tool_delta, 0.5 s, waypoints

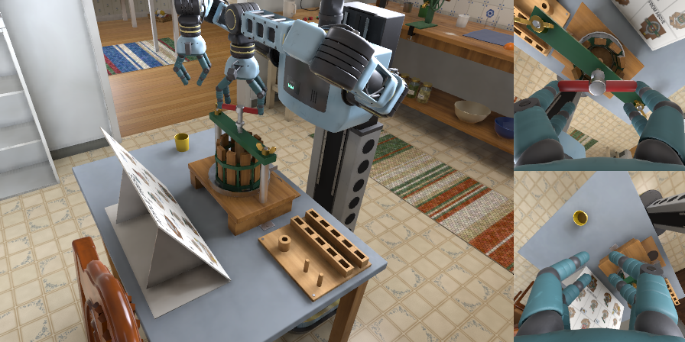R -181 443 1085, 0 100 -1, 100 0 -5, 25, tips 19 -21 131, 19 21 131, -19 21 131, -19 -20 131. L -25 435 900, 0 100 -2, -96 0 28, 96, tips 18 53 131, 19 -59 129, -19 -46 132, -19 45 132. Base. Camera 734, 2 59 81, 100 -4 0

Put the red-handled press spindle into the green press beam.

R500500500500500500501t500500500i500500500m500500500r500500500 L501498501500500519485t500497501i500506501m500500500r500500500 B500500500
